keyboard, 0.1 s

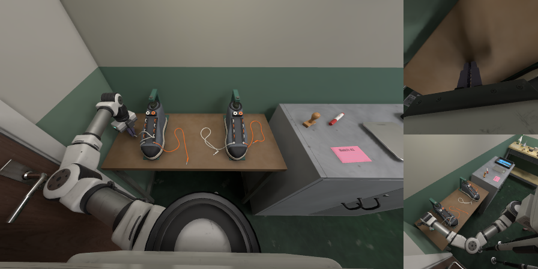R -388 579 481, -1 100 0, 46 0 89, 4. Base. Camera 601, 0 77 63, 100 0 0

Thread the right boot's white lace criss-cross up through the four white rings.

> f2 x4
